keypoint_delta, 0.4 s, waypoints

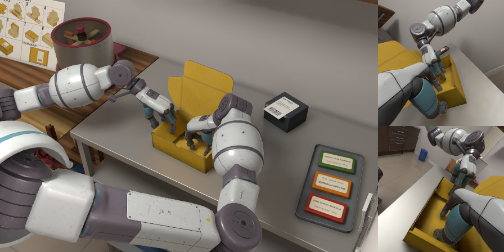R 17 1061 1076, -1 100 1, -81 -1 59, 23, tips 22 28 153, 22 88 155, 9 55 93. L -104 1033 1152, 20 98 -7, -90 21 37, 16, tips 22 -32 152, 23 -84 154, 9 -54 87. Base. Camera 1085, -1 66 75, 100 2 0

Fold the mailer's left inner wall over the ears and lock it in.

R503522498497501499490498504t500498501i500500500m500500500 L492505508523495490494500503t500493499i501511498m500500501 B500500500
